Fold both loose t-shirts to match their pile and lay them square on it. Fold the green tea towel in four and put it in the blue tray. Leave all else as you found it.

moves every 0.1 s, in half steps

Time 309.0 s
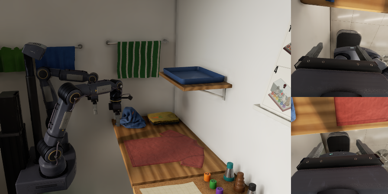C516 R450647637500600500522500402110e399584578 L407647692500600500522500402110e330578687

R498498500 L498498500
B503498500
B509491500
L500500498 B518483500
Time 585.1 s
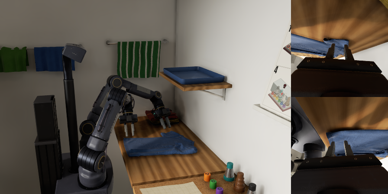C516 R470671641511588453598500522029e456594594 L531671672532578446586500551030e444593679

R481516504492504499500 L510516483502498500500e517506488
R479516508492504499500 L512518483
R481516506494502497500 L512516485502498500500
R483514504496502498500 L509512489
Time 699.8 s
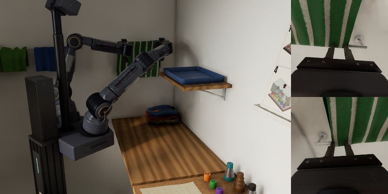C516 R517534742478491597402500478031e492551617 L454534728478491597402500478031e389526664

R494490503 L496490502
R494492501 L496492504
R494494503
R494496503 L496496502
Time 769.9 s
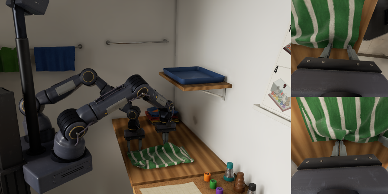C516 R523672613500600500402500478003e483571559 L477678605500600500403500474052e416571614

L490500499
L490500499
hold
hold
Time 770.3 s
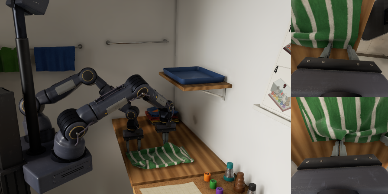C516 R523672613500600500402500478003e483571559 L476678604500600500403500474052e416570614

hold
hold
hold
L498496500500502500500
L498492500
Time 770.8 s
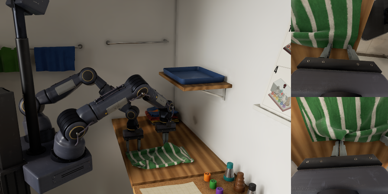C516 R523672613500600500402500478003e483571559 L476678604500600500403500475052e416570614

R498500500 L500488500
R500500498 L500484500
R500502498 L502484498500502500500
R502502498 L502488498
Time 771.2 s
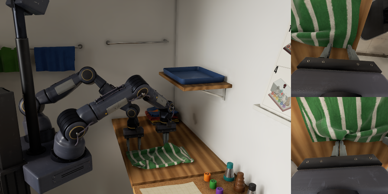C516 R523672613500600500402500478003e484572559 L477676604500600500403500475052e415569614

R504502496 L504492498500502500500
R509502495 L506494499500502498500
R511504495 L506494497500502498500
R513506495 L507496495500502500500
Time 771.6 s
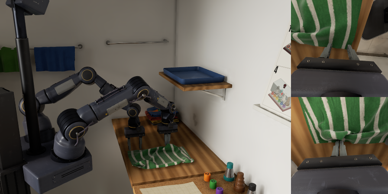C516 R526673612500600500402500478003e484573559 L478674604500600500403500477052e415569614

R510508497 L507498495
R506510497 L505498494
R502510496 L504498496
R500510496 L504500496
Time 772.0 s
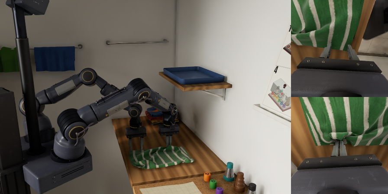C516 R527676612500600500402500478003e485576559 L480674603500600500403500477052e416571613

R500508498 L502502496
R498506498 L500500496
hold
hold
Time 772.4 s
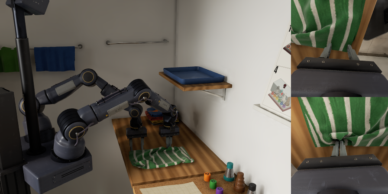C516 R528677611500600500402501478003e486577559 L481675602500600500403500477052e417571612

R498498500
hold
R498500500500500500510
R496498500500500500508
R496498500
hold
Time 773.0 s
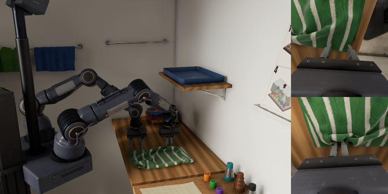C516 R528677611500600500402500478011e486577559 L481675602500600500403500477052e417571612

R498498500500500500510
R504498500
R508498503500500500520
R510498503
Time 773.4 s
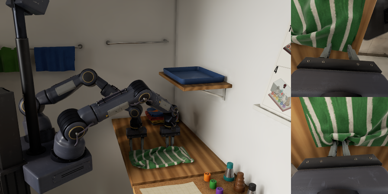C516 R529677612500600500402500478023e486578559 L481675602500600500403500477052e417571612

R508498503500500500525
R508498501
R510498501500500500511
R510498503
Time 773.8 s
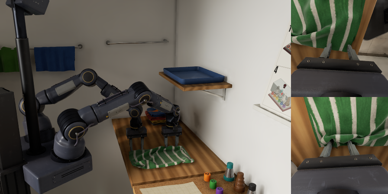C516 R532678612500600500402500478052e486580560 L481675602500600500403500477052e417571612

R508498503500500500510
R508496503
R510498503
R510498503
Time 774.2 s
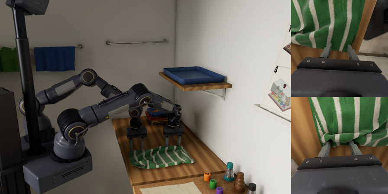C516 R534678613499600500402499478062e487582561 L481675602500600500403500477052e417571612

R508498501
hold
R500498500
hold
hold
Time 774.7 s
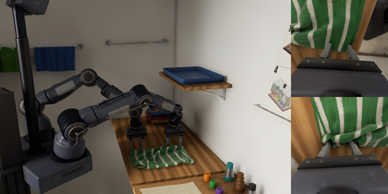C516 R535678613499600500402500478062e487584561 L481675602500600500403500477052e417571612

R498492500
R500488500500500498504
R504482500
R504476498
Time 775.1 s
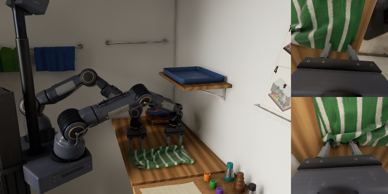C516 R536676613500600500402500478062e487583561 L481675602500600500403500477052e417571612

R502472496
R498472496
R496474498
R496476498
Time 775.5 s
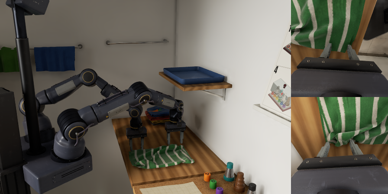C516 R537670612500600500402500478066e486580560 L481675602500600500403500477052e417571612

R498478498
R498484498
hold
hold
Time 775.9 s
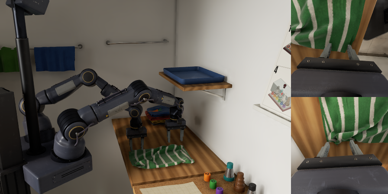C516 R537667612500600500402500478066e486578560 L481675602500600500403500477052e417571612

hold
R499498506500500500496 L498498504
R501498512500500500492 L499496508500502500503
R500500518 L501494514
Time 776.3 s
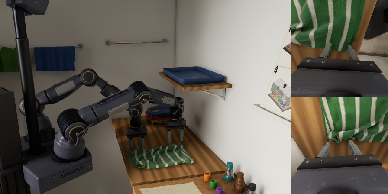C516 R537667614500600500402500478058e486579561 L481674603500600500402500478054e417571613

R502502522500500500492 L500494516500502500504
R502504522500500500492 L502496516
R502508520500500500492 L503496514
R502510516500500500492 L501498514
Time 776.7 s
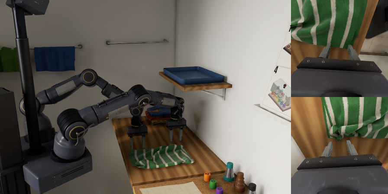C516 R538669619500600500402500478042e485585565 L482674607500600500402500479056e417572615

R501510512500500498491 L501498514500502498503
R501512510 L501500512500504498500
R501516508500500500497 L501502512500504500500
R499520506 L499506510
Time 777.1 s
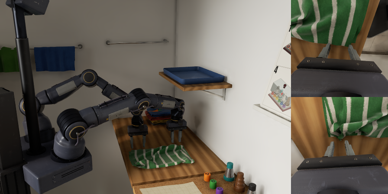C516 R539673621500600500402500478034e485590568 L483674609500600500402500481059e417573616

R498522504 L499508506500502500500
R498522498 L498508502
R498520496 L498510502
R498514496 L496510500
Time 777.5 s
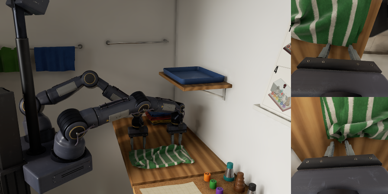C516 R539678621500600500402500478034e485594569 L483677610500600500402500482059e417575617

R498508496 L496508500
R496504496
R496500498
hold
L498498500
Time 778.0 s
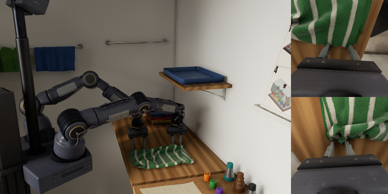C516 R540679620500600500402500478034e485595569 L483678610500600500402500482059e417575617

hold
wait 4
R496498498500500498493
R498498496
R498496496500500500492
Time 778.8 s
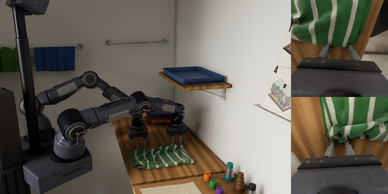C516 R540679620500600500402500478034e485594568 L483678610500600500402500482059e417575617

hold
hold
R496498500500500500494
hold
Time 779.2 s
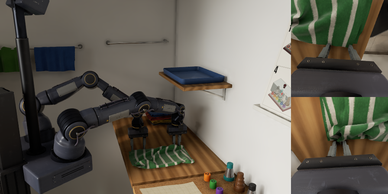C516 R540679620500600500402500478020e486594568 L483678610500600500402500482059e417575617

hold
R496498500500500500493
hold
hold
hold
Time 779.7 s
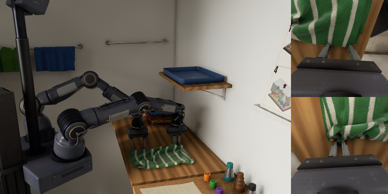C516 R540679620500600500402500478013e486594568 L483678610500600500402500482059e417575617

R496498498498500498494
hold
R496496500500500500504
hold
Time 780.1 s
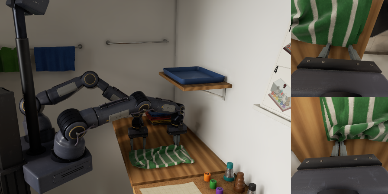C516 R540679620500600500402500478004e485594569 L483678610500600500402500482059e417575617

hold
hold
R496498500500500500497
hold
hold
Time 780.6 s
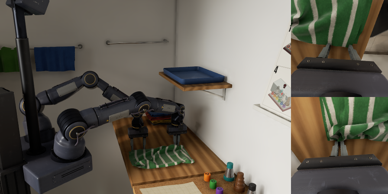C516 R540679620500600500402500478004e485594569 L483678610500600500402500482059e417575617

hold
R498498498500500500497
hold
hold
R496498500
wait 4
L498500500
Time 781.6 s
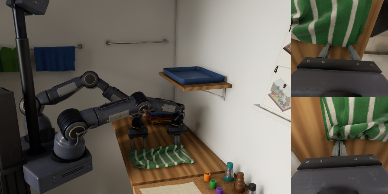C516 R540679620500600500402500478002e485595569 L483678610500600500402500482059e417575617

L498504500
L496506500
L496506502
L496506502
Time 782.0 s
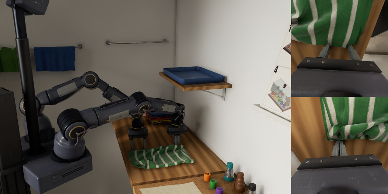C516 R540679620500600500402500478002e485595569 L483679610500600500402500482059e418576617

hold
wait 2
L496506502500500500494
hold
hold
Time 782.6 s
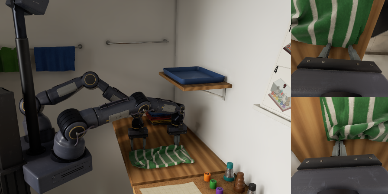C516 R540679620500600500402500478002e485595569 L483679610500600500402500482053e418576617

hold
L496504500500500500496
L498506500
hold
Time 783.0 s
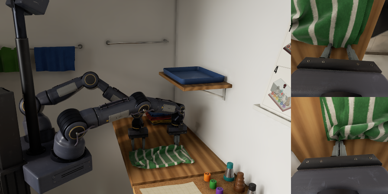C516 R540679620500600500402500478002e485595569 L483679610500600500402500482049e418576617

hold
L498504502502502500494
hold
L496504500500500500500
L496506500
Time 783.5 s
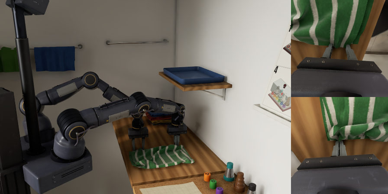C516 R540679620500600500402500478002e485595569 L483679610500600500402500482043e418576617

L498506500500500500495
hold
hold
L498504500
L498504500500500500495
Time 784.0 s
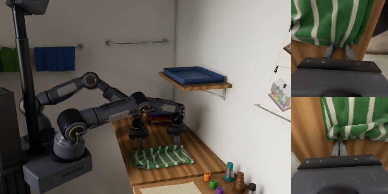C516 R540679620500600500402500478002e485595569 L483679610500600500402500482038e418577617

hold
L496506502
hold
L498506500500500500495
hold
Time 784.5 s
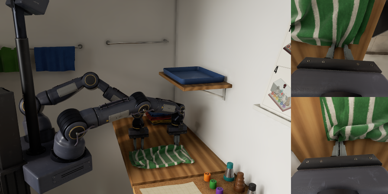C516 R540679620500600500402500478002e485595569 L484679610500600500402500482028e418577617

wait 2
L498504500500500500495
hold
L496506500
hold
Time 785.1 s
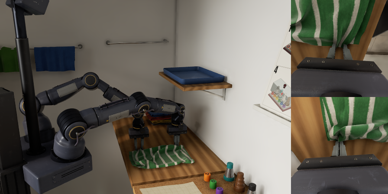C516 R540679620500600500402500478002e485595569 L484679610500600500402500482023e418577617

L498506500500500500495
hold
hold
hold
L498506502500500500494
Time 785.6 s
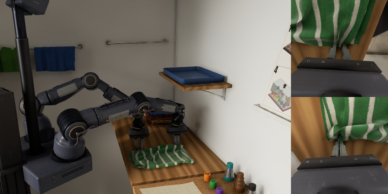C516 R540679620500600500402500478002e485595569 L484679610500600500402500482019e418577617

hold
hold
hold
L498506500502500500496
hold
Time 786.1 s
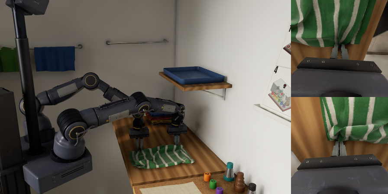C516 R540679620500600500402500478002e485595569 L484679610500600500402500482009e418578617

hold
hold
L498506500500500500497
hold
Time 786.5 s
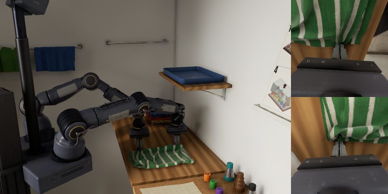C516 R540679620500600500402500478002e485595569 L485679610500600500402500482003e418578617

L496506500500500500504
hold
L498506500500500500497
hold
L496506500500500500497
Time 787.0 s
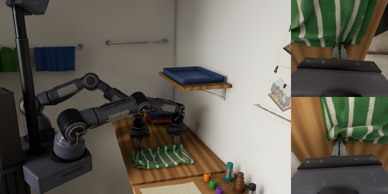C516 R540679620500600500402500478002e485595569 L485679610500600500402500482002e418578617

hold
hold
hold
hold
L496506502
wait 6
R498492500500500498500 L496498500
R498482498500500496500 L496488500500500498500
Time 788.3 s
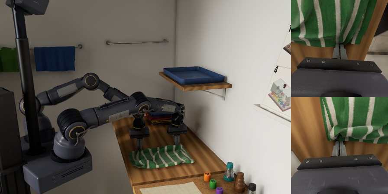C516 R540678620500600500402500478002e485594569 L485679610500600500402500482002e418578617

R498472496501500492500 L498472498500498496500
R498464496503500490500 L498460496500498496500
R499462494503500490500e502460480 L499458494502500496500
R501462492503500488500 L499460494503500494500
